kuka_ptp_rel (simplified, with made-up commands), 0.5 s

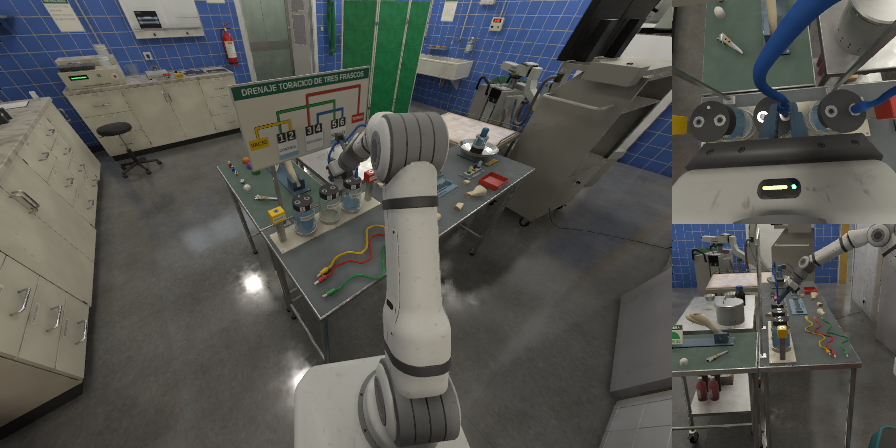R joints 2 33 87 40 31 -60, 773 43 221, 56 30 -77, 47 -88 -1, 15. Torso joints 505. Base. Camera 5 139 700, 72 -10 -69, -14 -99 0

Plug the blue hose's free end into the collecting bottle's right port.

PTP_REL {A1 -0.06, A2 1.41, A3 0.76, A4 2.42, A5 -1.65, A6 -2.75}
GRIP(0.2)
